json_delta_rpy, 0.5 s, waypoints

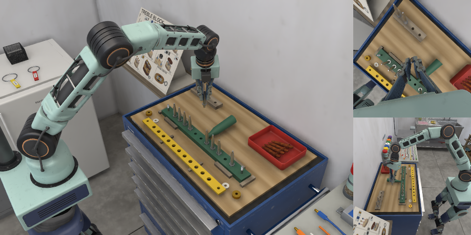R 627 -26 141, 15 22 -96, 83 -56 1, 11. Base. Camera -55 -866 905, 43 65 -63, 81 -58 -6

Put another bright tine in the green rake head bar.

{"arm": {"position": {"x": -78.5, "y": -58.5, "z": -19.3}, "rotation": {"roll": -0.3, "pitch": 0.5, "yaw": 9.0}, "grip": 0.00}, "base": {"forward": 0.0, "left": 0.2, "turn_left": 0.0}}
